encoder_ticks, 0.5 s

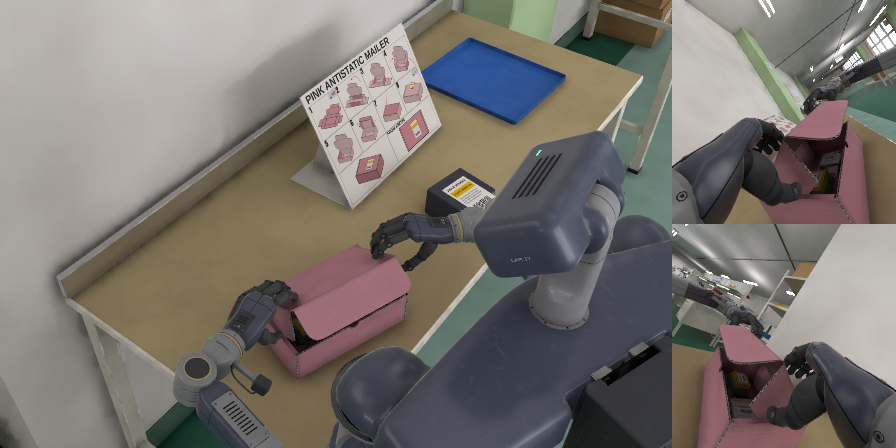R joints 52 26 -45 79 99 -77 -75, 506 -127 138, 22 69 -69, 33 61 72, 58, tips 15 10 124, 21 84 125, 4 83 125, -12 84 122, -27 86 109. L joints 48 19 -36 84 91 -78 -73, 497 122 137, 26 -67 -70, -36 60 -71, 59, tips 15 -10 124, 21 -85 126, 4 -83 125, -12 -83 122, -27 -86 110. Torso joints 596. Base. Camera -304 534 1241, 60 -40 -69, -54 -84 1
2638,2343,1539,2944,3177,1176,1190,58,15,10,124,21,84,125,4,83,125,-12,84,122,-27,86,109,2590,2267,1644,3009,3087,1163,1219,59,15,-10,124,21,-85,126,4,-83,125,-12,-83,122,-27,-86,110,596,0,0,2048

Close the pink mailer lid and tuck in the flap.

2651,2385,1494,2955,3129,1148,1172,57,15,11,124,20,81,126,4,83,125,-12,84,122,-27,86,109,2592,2303,1620,3017,3027,1119,1200,57,15,-11,124,21,-81,125,4,-83,125,-12,-84,122,-27,-85,109,596,0,0,2048
